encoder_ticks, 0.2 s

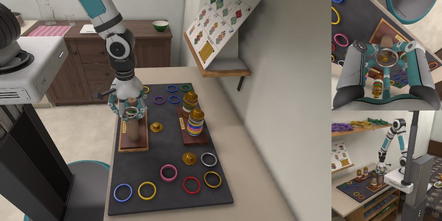R joints 9 19 137 0 24 -80, 413 -54 993, 1 0 -100, 32 95 0, 54, tips 0 -35 146, 33 -11 146, 20 28 146, -21 29 146, -34 -12 146. Torso joints 808. Base. Camera 473 -573 1464, 10 73 -67, 99 -11 3
2148,2261,3602,2044,2324,1138,54,0,-35,146,33,-11,146,20,28,146,-21,29,146,-34,-12,146,808,0,0,2048

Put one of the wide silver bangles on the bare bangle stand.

2148,2299,3597,2045,2291,1137,40,0,-31,145,28,-9,145,17,24,144,-18,24,144,-28,-10,145,807,0,0,2048
